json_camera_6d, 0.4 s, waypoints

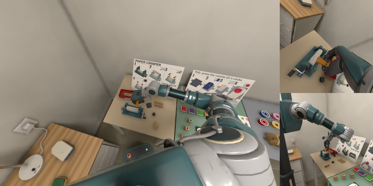R -19 72 715, 2 50 86, -99 -10 9, 13, tips 15 32 124, 24 60 126, 7 60 125, -10 42 56, -22 41 51. Base. Head -17 57. Camera 779, 0 -54 -84
{"arm": {"position": [-0.019, 0.072, 0.715], "rotation": [-0.132, 0.859, -0.495, -0.991, -0.102, 0.087], "gripper": 0.013, "thumb": [0.015, 0.032, 0.124], "index": [0.024, 0.060, 0.126], "middle": [0.007, 0.060, 0.125], "ring": [-0.010, 0.042, 0.056], "little": [-0.022, 0.041, 0.051]}, "base": [0.000, 0.000, 0.000], "head": [-0.294, 1.000]}

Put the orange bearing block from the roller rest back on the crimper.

{"arm": {"position": [-0.111, 0.073, 0.734], "rotation": [-0.253, 0.895, -0.367, -0.967, -0.223, 0.123], "gripper": 0.001, "thumb": [0.017, 0.050, 0.118], "index": [0.022, 0.051, 0.123], "middle": [0.006, 0.051, 0.121], "ring": [-0.009, 0.041, 0.057], "little": [-0.021, 0.041, 0.052]}, "base": [0.000, 0.000, 0.000], "head": [-0.293, 0.999]}
